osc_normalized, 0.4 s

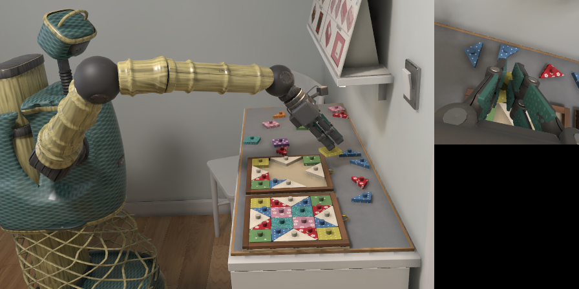R 954 -253 91, 62 4 -78, 5 -100 -1, 12. Base. Camera 904 -1588 629, -19 91 -37, 98 17 -9

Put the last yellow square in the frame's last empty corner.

[-0.161, -0.523, -0.014, -0.011, 0.002, -0.326, 1.00, 0.000, 0.000, 0.000]
